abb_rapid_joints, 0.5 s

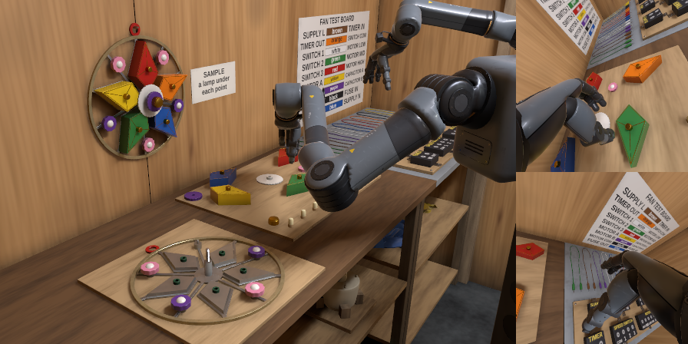R joints 97 38 -68 80 -112 83 -117, 604 54 283, 0 0 -100, 100 0 0, 96, tips 17 -13 122, 29 106 123, 6 107 125, -18 107 121. L joints -5 55 12 122 63 -75 -3, 499 383 110, 0 0 -100, -92 39 1, 47, tips 17 -15 123, 26 -78 125, 6 -78 124, -13 -40 67. Torso joints 614. Base. Camera -774 894 586, 89 -28 -36, -30 -95 0
T_ROB_R: MoveAbsJ [97.2,38.3,-68.3,80.0,-111.7,82.5,-117.4], vmax, fine, tool0;
T_ROB_R: g_MoveTo 96.0;
T_ROB_R: Set_thumb [16.8,-12.7,121.9];
T_ROB_R: Set_index [29.1,106.0,123.5];
T_ROB_R: Set_middle [5.6,107.0,124.6];
T_ROB_R: Set_ring [-18.0,106.8,121.1];
T_ROB_L: MoveAbsJ [-5.1,54.8,11.6,121.8,63.3,-75.1,-3.2], vmax, fine, tool0;
T_ROB_L: g_MoveTo 47.0;
T_ROB_L: Set_thumb [16.6,-14.7,123.3];
T_ROB_L: Set_index [26.4,-78.0,124.7];
T_ROB_L: Set_middle [5.6,-78.5,124.0];
T_ROB_L: Set_ring [-13.1,-40.0,66.8];
Set_torso [614.4];
Set_base [0.0,0.0,0.0];

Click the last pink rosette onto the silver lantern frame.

T_ROB_L: MoveAbsJ [19.4,51.8,-9.5,105.6,63.7,-73.1,-9.6], vmax, fine, tool0;
T_ROB_L: g_MoveTo 46.7;
T_ROB_L: Set_thumb [16.5,-14.7,123.2];
T_ROB_L: Set_index [26.1,-78.1,124.5];
T_ROB_L: Set_ring [-13.2,-40.0,66.5];
